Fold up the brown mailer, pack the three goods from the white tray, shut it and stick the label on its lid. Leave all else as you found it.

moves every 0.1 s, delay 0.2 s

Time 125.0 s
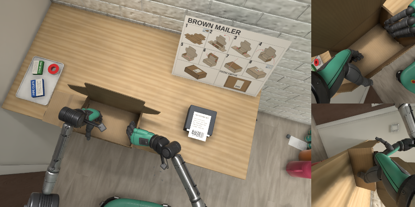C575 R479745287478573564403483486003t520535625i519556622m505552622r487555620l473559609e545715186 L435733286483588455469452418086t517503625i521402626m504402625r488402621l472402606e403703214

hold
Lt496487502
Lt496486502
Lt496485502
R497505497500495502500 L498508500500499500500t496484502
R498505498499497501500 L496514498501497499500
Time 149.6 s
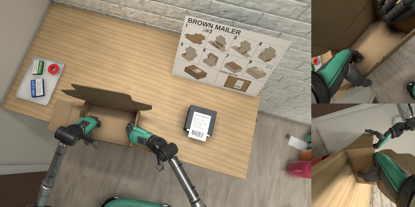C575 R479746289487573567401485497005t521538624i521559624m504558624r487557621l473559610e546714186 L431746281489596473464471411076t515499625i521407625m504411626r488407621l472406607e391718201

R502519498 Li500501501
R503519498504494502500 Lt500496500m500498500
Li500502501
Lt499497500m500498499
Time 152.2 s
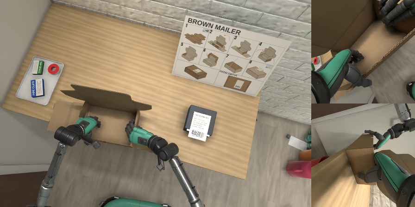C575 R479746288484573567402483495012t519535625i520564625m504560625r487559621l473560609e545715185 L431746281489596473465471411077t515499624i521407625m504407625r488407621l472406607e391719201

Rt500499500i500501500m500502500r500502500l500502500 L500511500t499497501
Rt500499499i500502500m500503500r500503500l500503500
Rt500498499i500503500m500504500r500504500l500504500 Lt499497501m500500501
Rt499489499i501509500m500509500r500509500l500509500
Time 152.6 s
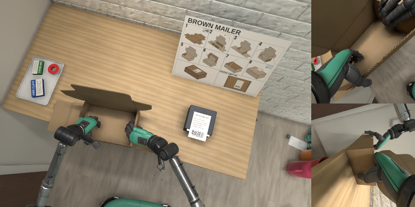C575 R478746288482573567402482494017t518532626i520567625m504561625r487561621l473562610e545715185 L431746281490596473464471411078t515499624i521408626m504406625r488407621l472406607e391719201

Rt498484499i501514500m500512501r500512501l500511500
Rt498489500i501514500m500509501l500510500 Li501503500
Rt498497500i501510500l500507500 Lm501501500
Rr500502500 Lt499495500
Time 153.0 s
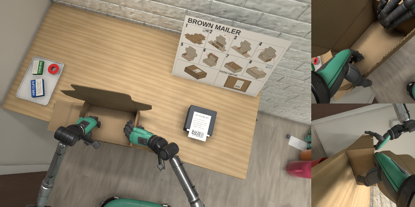C575 R478746288481572566402481493041t517519625i521580625m504572625r487572622l473572610e545716185 L431746281489596473464471411079t515501624i521408626m504406625r488407621l472406607e391719201

Ri501501500
R505516499i501498500 Lt499494500i500502500
R505514499i501497500 Lt499495501
R505511500i500496500
R504507500i500496500 Lt499496501i500501500
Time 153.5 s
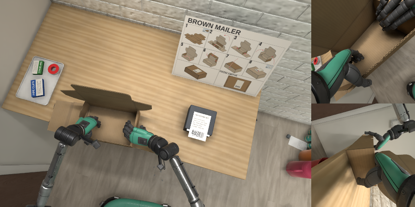C575 R478746288481572566402481493046t515519625i522586625m504574625r487575622l473577610e545716185 L431746281489596473465471411076t515499624i521408625m504407625r488407621l472406607e391719201

R504503500i500496500 Lm500501501
R503500500i500496500
R503498500
R502497500 Lt499494501i500500501
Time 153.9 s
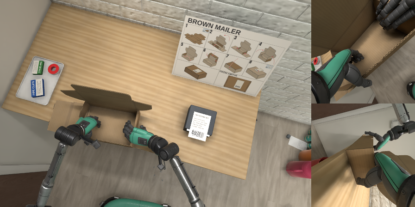C575 R478746288482572567402483492044t515519625i521581625m504574625r487575622l473577610e545716185 L431746281489596473464471411078t515501624i521408625m504407625r488407621l472406607e391719201

Lt499493501
hold
R501501502i499499501 Lt500493501
Li500499500
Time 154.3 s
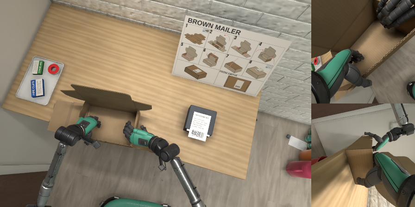C575 R479744288481570569402483490043t515519625i521580625m504574625r487575622l473577610e546716184 L431746281489596473464471411077t515500624i521408626m504407625r488407621l472406607e391719201

hold
R501502501 L500511499 B501500501
R501502499 L500511497 B503498502
R501502496 L500511496 B505497504
R501502494500501500500i501500499 L500511494496501502500 B508495506
R501502492500502500500 L500511492496502502500i500499499 B510494507
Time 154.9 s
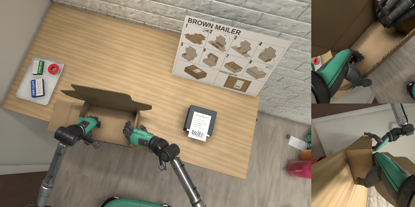C575 R479744288481570569402483490043t515519625i520579626m504574625r487575622l473577610e548716185 L431746281489596473465471411077t515499625i521408626m504407625r488407621l472406607e391719201

R501502490i501501499 L500511491495502502500 B512493509
R502502490499501501500i500501500 L501510491495502501500 B512493510
R501502490499501501500 L500510491495502501500i500499500 B512493509
R501502490500502500500 L500510491 B512493509
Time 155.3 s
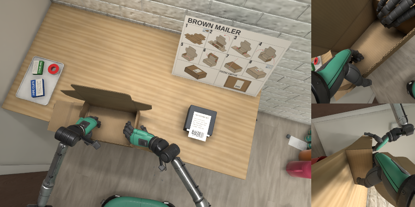C575 R479744287481570569402483490043t515519625i521580625m504574625r487575622l473577610e554718188 L431746281489596473465471411077t515499625i521407625m504407625r488407621l472406607e391721202

R500502490 L500510491496501502500 B511494508
R501502493500501500500 L500510493496501501500t500495500 B509495507
R500501495 L500510495496501501500 B507496505
R500502497 L499510496t501495500 B505497503
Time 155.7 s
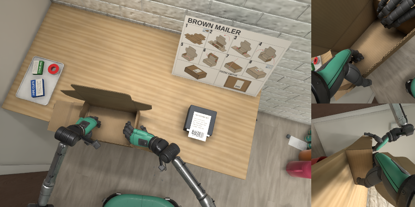C575 R479744288481570569402483490043t515519625i521580625m504574625r487575622l473577610e559719191 L431746281489596473465471411077t515499625i521408625m504407625r488407621l472406607e391722202

hold
Li500497501
Lt500496501
Lt500497501
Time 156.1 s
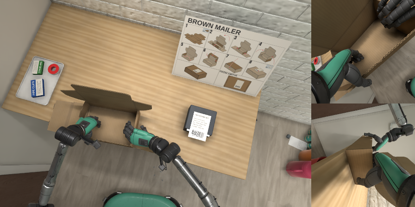C575 R479744288481570569402483490043t515519625i521580625m504574625r487575622l473577610e560719192 L431746281489596473465471411075t515498624i521408625m504408625r488407621l472406607e391722202

L500510500495500502500t500498501
Li500496499
Lt500497501
hold
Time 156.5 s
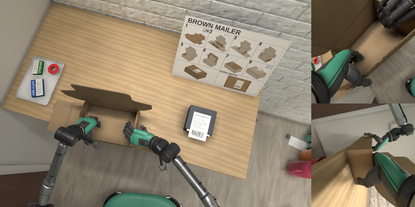C575 R479744288481570569402483490043t515519625i521580625m504574625r487575622l473577610e560719192 L431746281490596473465471411076t515499624i521408626m504408626r488407621l472406607e391722202

Ri500500501
hold
R500501502500500500500t500498500i500502501m500503500r500502500l500502500 L500501502500500500500t500497500i500494499m500498500r500498500l500498499
R500494499i500502500 Lt500503501i500487499m500491501r500492500l500494497
R499483494499500500500r500502500 Lt500511499i500485498m500485500r500487500l500490495
R497474492496503499500 Lt500513497i500491498r500490500
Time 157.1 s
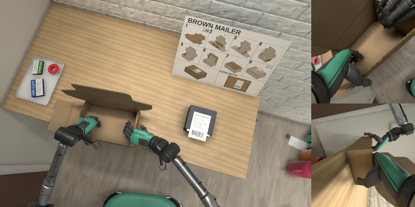C575 R479744288481570568402483490047t515518625i521582626m504577626r487576622l473579610e560719192 L431746282490596475465473411082t515500625i521401625m504405626r488403622l472403606e391722202

R494473493491506498500i500498500 Lt500510497i500499500m500487499
R492474497486510497500i500497500 Lt500505498m500487498
R491476500482513496500i500496500 L500502501498499500500t500501500i500501500m500487498
R487481507480513495500i500496500 L499500501497497501500t500498501m500487498
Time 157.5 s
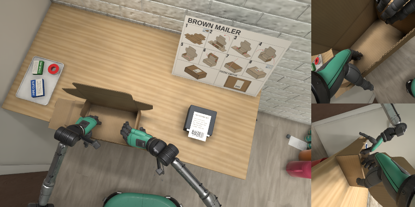C575 R477733284489578561401485501047t515517625i521581626m504577626r487577622l473579610e560714196 L431745281490596474465472411096t515514622i521394624m504399626r488393622l472395602e391722202

R483489514480510495500 L499498501497496501500m500489498
R478499520480507495500 L498491500498497500500
R475507524482504496500 L497481499499498500500m499497499
R477521520487502497500 L495467498501498500500m499505501
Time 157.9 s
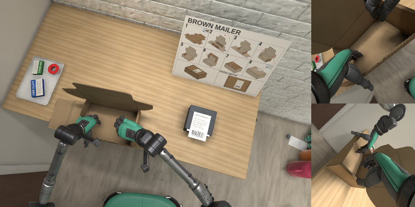C575 R471729289502593536402495519045t515517625i521578626m504577626r487577622l473579610e546705208 L430744281490595471469470410096t515512623i521394624m504386624r488393622l472395602e392721203

R481535514493501499500 L494458497m500507501
R487541510 L491456495501500499500m500507501
R492538507500500500500 L488458494502501499500e489485506
R496531505 L477469489503501499500e471485494
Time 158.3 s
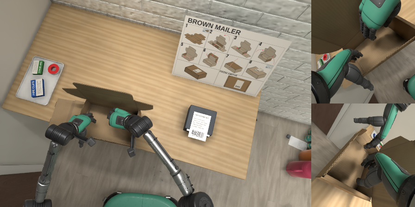C575 R463741295505597523402500521045t515517625i521577626m504577626r487577622l473579610e530701212 L427728280491596473470471409096t515512623i521394624m504392625r488393622l472395602e390717207

R498524503 L465483481504501499500e456487479
R500516502 L455495475504501498500e454495466
R500510500e501501500 L452501472505502498500
R502511501i500502500e502500500 L450505472505502498500
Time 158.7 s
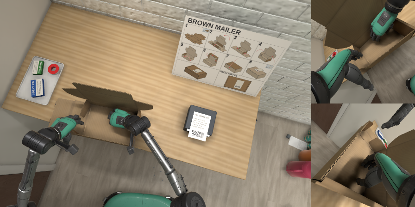C575 R462750296505597523402500521044t515517625i521575626m504577626r487577622l473579610e526703211 L414719273492597479468477408096t515512623i521394624m504394625r488393622l472395602e375712199

L450507474504502498500
Ri501503500 L463506483502501499500
R502510501 L484503493
hold
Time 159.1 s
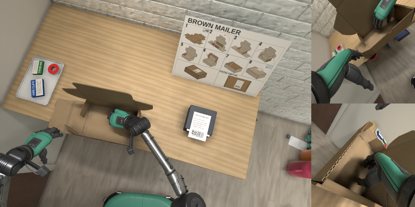C575 R461750296504597524402499521044t515517625i520575625m504577626r487577622l473579610e526702212 L395722263495599486466485407096t515512623i521394624m504394625r488393622l472395602e362713181

Ri501504501 L501501502
L500502502t500499500i500503501m500502500r500501500l500501501
R502511501i501504501 L500516504500501500500t500494501i500510501m500508500r500507500l500505503
Rt499499500 L501536507t500491501i500509501m500511500r500511500l500508504
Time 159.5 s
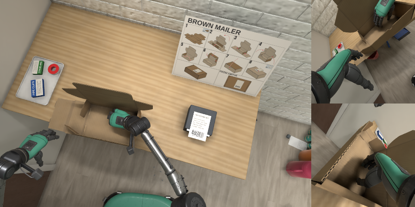C575 R461750296504597524402499521044t515517624i521575625m504577626r487577622l473579610e526702212 L394722262495599485466484407096t515511623i521395624m504394625r488394622l472396602e362713180

R502512501 L502546509500501500500t500492501i500507501m500506501r500505500
R502513501i502505501 L502543510500501500500t500497501r500505500
L504530517500502500500t500487502i500508501m500503501l500501501
Rt499499500i502506501 L507515527500502500500t500498500i500501500m500503500
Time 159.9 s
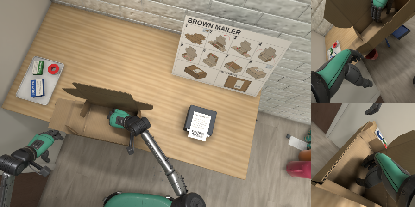C575 R461750296504597524402499521044t515517624i521575625m504577626r487577622l473579610e526702212 L395738265495599485464484408084t515503625i521405626m504403626r488403622l472404606e364718177

L511505533500502500500t500489501i500504501
Ri502507501 L516503533500503500500t500507498i500496499m500500499l500498499
L522503528500504500500t500499500i500501500m500501500l500501500
L527502522501505500500t500506499i500497499m500499500l500501500
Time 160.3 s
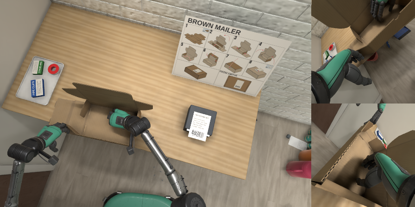C575 R461750296504597524402499521044t516517624i521575625m504577626r487577622l473579610e526702212 L400741277494599485461484410073t515495626i521409626m504406625r488405622l472404606e370718187

Ri501508502 L530502512501504500500i500497499
L533502503
L532502493500501500500i500497500
Ri502509501 L529502485
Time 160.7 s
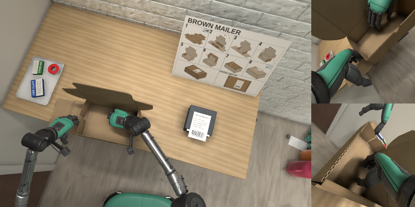C575 R461750296503597524402498521045t515516624i521575625m504577626r487577622l473579610e526702212 L412742282493599486456484412080t515500625i521406625m504405625r488405622l472405606e376719194

Rt500501500i502510501 L522503479i501499500
L516503476
L509502481i501501500
Ri501510501 L504501491
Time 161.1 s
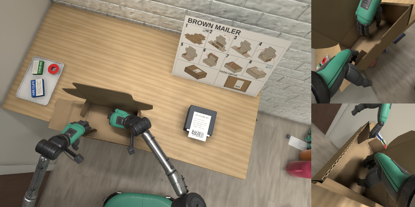C575 R462750296503597524402498521045t515517624i521575626m504577626r487577622l473579610e527702212 L422742273493599487456485412081t515501625i521404625m504405625r488405622l472405606e376722190

Rt501500500i501510500 L498501504
Ri501511500 L493501515i501502500
L486500524i500503500
L478500527
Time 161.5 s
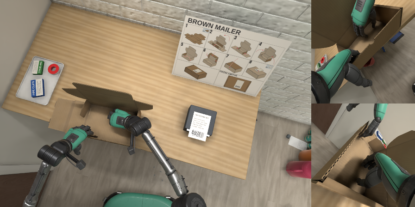C575 R462750296503597524402498521044t515517624i521576625m504577626r487577622l473579610e527702212 L422742272493599486456485412081t515501625i522404625m504405625r488405622l472405606e376722190

L470499523
Ri501510501 L464497516500499500500
L461493508500497500500i500499500
L459492501500497500500
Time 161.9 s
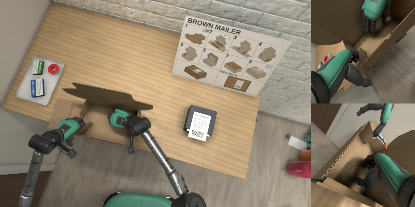C575 R462750296504597524402498521044t515517624i521576625m504577626r487577622l473579610e526702212 L411741281493599486456484412080t515501625i521407625m504405625r488405622l472405606e375719193

Rt501499501 L470494499500498500500
Ri501511502 L486498500
hold
hold
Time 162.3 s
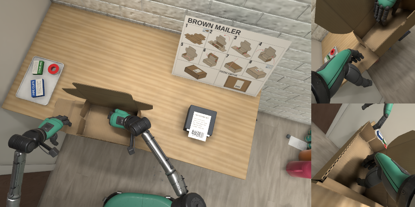C575 R462750296504597524402499521044t515517625i521576625m504577626r487577622l473579610e526702212 L399738281494599486458485410080t515501625i521406625m504405625r488405622l472405606e371716191

hold
Rt502498500 L495507494505497492500t500502500i500498500m500498500r500498500l500498500
Ri502512500 L491512485509494483500t500508500i500492501m500493500r500492500l500494497e492519458
L489514479511493478500t500511498i500489499m500489500r500489500l500492496e496524448
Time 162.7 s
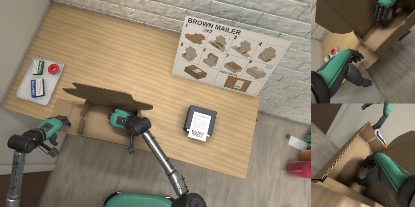C575 R462750296503597524402498521044t515517625i521576626m504577626r487577622l473579610e527702212 L399739280498599488459488409081t515501625i521405625m504405625r488405622l472404606e370717188

L490514479511493478500r500491500e503525449
Rt501498500 L491515480511493478500t500504499
L493516481511493478500
Ri501513501 L494517482511493479500
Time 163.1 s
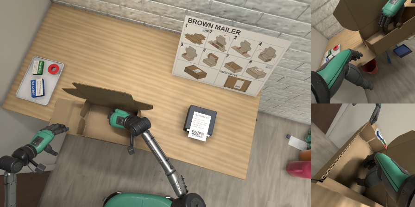C575 R462750296504597524402498521045t515517625i521576625m504577626r487577622l473579610e526702212 L396744271530595506469515406096t515512623i521394624m504394626r488393622l472396602e371728167

L495518482511493479500
L496521484511493478500
L498526487510494478500
Rt502497500 L501537493509496479500
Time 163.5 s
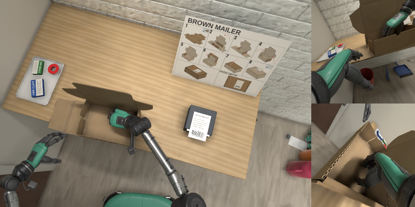C575 R462750296503597524402498521045t515517624i521576625m504577626r487577622l473579610e526702212 L395750264556579525488538408096t515512623i521394624m504394625r488393622l472396602e383737151

Ri501513500 L503547499509498481500
L506544509507499485500
L508532518505500489500
L508515524
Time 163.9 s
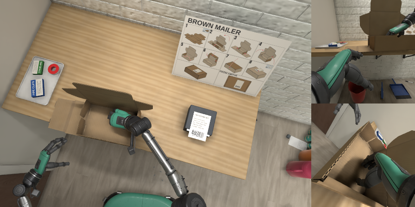C575 R462750296503597524402498521045t515517624i521577625m504577626r487577622l473579610e526702212 L397765263574557537504551414096t515512623i521394624m504394625r488393622l472396602e396743152

L506501526
L504489520
L503481512
Rt501498500i501513501 L502476506499499502500
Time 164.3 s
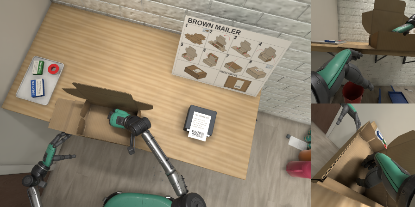C575 R462750296504597524402499521046t515516624i521577625m504577626r487577622l473579610e526702212 L400766272577552538505553415096t515512623i521394624m504394625r488393622l472396602e397743161

L502473505498499505500
L504471508496500509500
R501513500t501498501 L505471510496500512500
Rt501499501i502511501 L504481507497500508500i501496499
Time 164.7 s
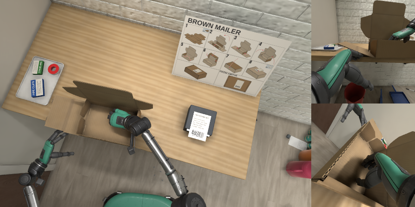C575 R462750297503597524402498521046t515516624i520578625m504577626r487577622l473579610e526702212 L401755274572559536502550414096t515512623i520397625m504394626r487396623l472396602e394742158

Rt501504500i501501500m500498499 L502493504499501503500r500496499
Rt501511498i501494499m500497499 Li501496499
Rt501516497i501490499m500496499
Rt501515498 L501500502500499500500t500498501i501502501m500502500r500503500l500501501
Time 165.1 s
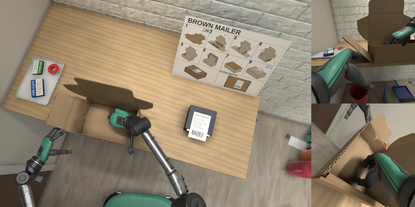C575 R462750297504597524402498521046t515517624i520580625m504576625r487577622l473579610e526702212 L402751275568565535499548412096t515512623i520396625m504394626r488393622l472396602e390741159

Rt501505500m500499500 L508495504500491502500t500492501i501509501m500508500r500508500l500505503
Rt499487502i502501501m500504501 L517490506499484503500t500488501i501513501m500511500r500511500l500508504
Rm500504501 L521487507500481503500t500488501i501505500m500511500r500511500l500509504
Rt499486501i502502501 L514491505500487502500i500503500m500505500r500504500l500502501
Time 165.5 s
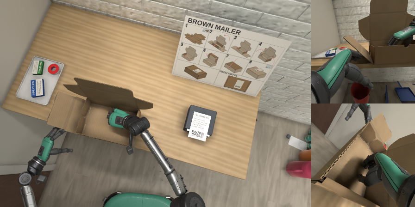C575 R460751297503597524402498521031t515529623i520575625m504574625r487577622l473579610e526702212 L404749277562566542508547412088t515506624i521405626m504402625r488401622l472401605e393742155

Rt500488501 Lt500502500i501500500m500499500r500503500l500501501
Rt501490501i503500501 Lt500494501i500509500m500503500l500502501
R499501501500500500500t501492501 L499501501500500500500t501473500i500517500m500509500
R500501501t502493501 L500501501t502457495i500523498m500514499
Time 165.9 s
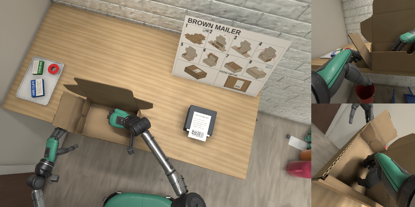C575 R461750297503597524402498521044t514517624i520577625m504577625r487577622l473579610e526702212 L408746278556567549518548414077t515499626i521410626m504406626r488407622l472405607e397744153

Lt502465492m500511498
Rt501501500 Lt502478491i500508499m500506499
Rt501502500i500501500 Lt501492495
Rt501503500 Lt498533505i501486502m500495502r500509500l500503501
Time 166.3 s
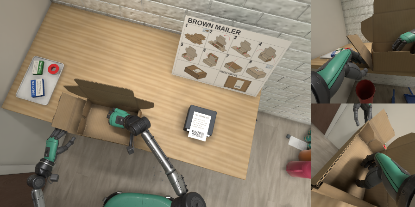C575 R461750297503597524402497521050t515512625i522576626m504577625r487577622l473579610e526702212 L408746278556567549518548414015t517456620i520432624m504420624r488408622l472407608e397744153

Rt500504500i499501500 Lt497532506i501488501m500501501r500514500l500512501
L508494503498495504500t498530504i501483500m500497501r500506500l500505501
Rt500505500 L517485507497488509500t499518501i501482499m500492500r500494500l500495499e518505504
L518481509496487511500t500514500i501481498m500489500r500489500e516504509
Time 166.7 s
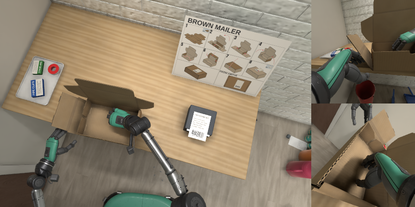C575 R461750297503597524402498521048t515514625i521577626m504577625r487577622l473579610e526702212 L408746279553569549519547414050t515484624i521419626m504419625r488419622l472417610e399744153

Rt501504500 L514483509495491512500i501486498l501496499e506501514
L510486510495495512500l500497499e496498518
L507487510496497511500i501498500e493497519
Rt501503500 L507488510497499511500i501502500e496498520
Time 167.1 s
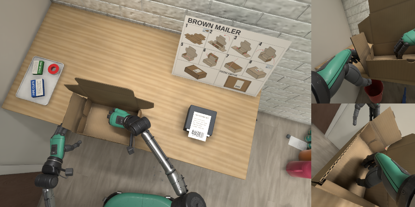C575 R461750297503597524402498521046t515516625i521578626m504577625r487577622l473579610e526702212 L414740282534579551524545414079t515498624i521399624m504409625r488408622l473408608e402745158

L509488510498501511500i500504501e499498520
L512489510498502511500i500505501
Ri500499499 L512490510498502511500i500505501
L509493507499501508500i499505501
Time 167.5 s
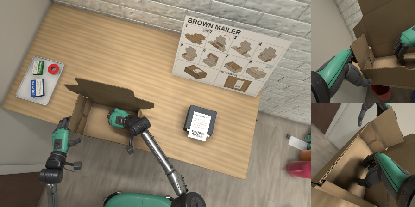C575 R461750297503597524402498521045t515517625i521578626m504577625r487577622l473579610e526702212 L417735286521585548517545412078t515498624i522403625m504408625r488408622l472406608e401744166

Rt502502500
Li500503500
Rt502501500
Rt503501500i500500501 Li501502500
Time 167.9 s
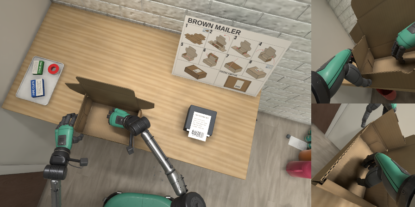C575 R461750297503597524402498521044t514517625i521576625m504577625r487577622l473579610e526702212 L419733288516587547513545412076t515498624i520407625m504408625r488408622l472406608e402743170

hold
R500505500t503501499 L501500500500501500500
R500509500i500501500
R501511499i500502500e500500501 L503498500502505501500i502501501
R501513500e501499501 L505497501505511502500
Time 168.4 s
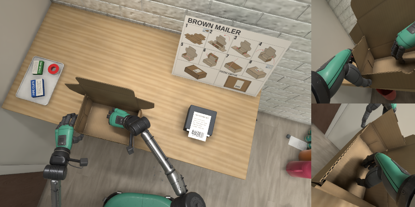C575 R461750297503597525402497521045t515516624i521575625m504577625r487577622l473579610e526702212 L419733288516587547513545412075t515498624i520408625m504408625r488408622l472406608e401743170

R502514500i501503500 L508495501508517503500
Rt503504501i501504501 L510494501510520503500
Rt504504501i501505501 L511496501509522504500i504502500
Rt504504501i501505501 L510499502505521505500i504502500
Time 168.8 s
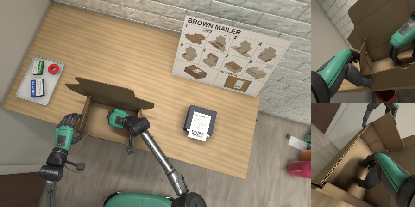C575 R460750297503597525402497521045t514515624i520574625m504577625r487577622l473579610e527701212 L421731288522583552494554416076t515499624i519408626m504408625r488408622l472406608e392741168

Rt504504501i501505501 L509500503501519506500i504502500
Ri501505501 L508502503497518507500t502497501i503502500
Rt505503501 L507505504493515510500t503495501i502502500
L507507505492510514500
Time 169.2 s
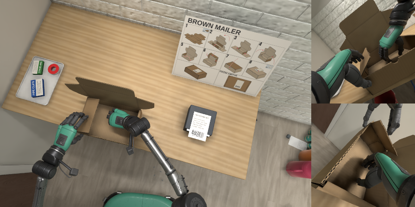C575 R461750297503597525402498522044t514517624i520576625m504577625r487577622l473579610e527701212 L425730287528583547466555424079t513502624i523408625m504408625r488408622l472406608e378732171

Ri502505501 L508509506491505519500t502494501i500502500
Ri502506501 L507511507490500524500t502494501i500501500
Rt505502500 L506511507490497527500t502493501
Rt505502500 L505511507492495527500i499500501
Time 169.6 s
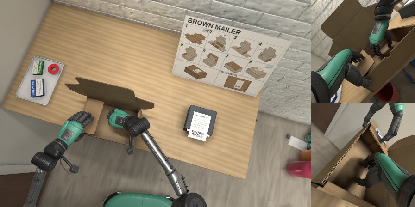C575 R461750297504597525402498522044t514518625i521576625m504577625r487577622l473579610e527701212 L427734288508594534447533422076t515500624i523410625m504408625r488408622l472406608e375726182

L504511507493495526500t500493500i499499500
L503511506494495525500i499499500
Rt505501500i502506500 L502511506495495523500
Rt506501500 L501510505495496520500i499499500
